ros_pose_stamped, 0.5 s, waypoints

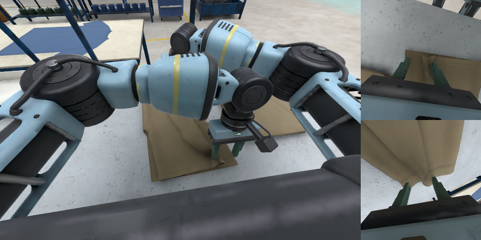R 690 -27 61, 34 27 -90, -1 96 28, 55. L 313 -163 51, -30 1 -95, 1 100 0, 55. Base. Head -8 55. Camera 207 -10 411, 57 -8 -82, -14 -99 0
right_pose: {position: {x: 0.6899, y: -0.0266, z: 0.0612}, orientation: {x: 0.020, y: 0.975, z: 0.143, w: 0.172}}
right_gripper: {position: 0.0553}
left_pose: {position: {x: 0.3134, y: -0.1630, z: 0.0514}, orientation: {x: -0.007, y: -0.989, z: -0.003, w: 0.151}}
left_gripper: {position: 0.0545}
base: {forward: 0.0000, left: 0.0000, turn_left: 0.000}
head: {pan: -0.142, tilt: 0.960}

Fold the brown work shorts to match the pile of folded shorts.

right_pose: {position: {x: 0.6766, y: -0.0462, z: 0.1069}, orientation: {x: -0.086, y: 0.981, z: 0.086, w: 0.154}}
right_gripper: {position: 0.0672}
left_pose: {position: {x: 0.3190, y: -0.1350, z: 0.0922}, orientation: {x: -0.105, y: -0.988, z: 0.003, w: 0.116}}
left_gripper: {position: 0.0670}
base: {forward: 0.0000, left: 0.0002, turn_left: 0.000}
